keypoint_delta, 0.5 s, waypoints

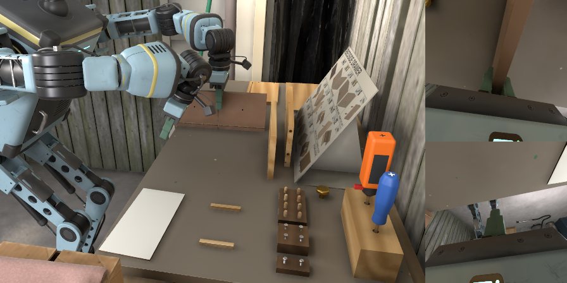R -132 439 888, -41 91 9, -17 2 -98, 0. L 22 441 1109, 0 100 0, -17 0 -99, 15. Base. Camera 551, 0 46 89, 100 0 0

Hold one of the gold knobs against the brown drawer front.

R500500500501500504499500495 L507420515504497462495503513
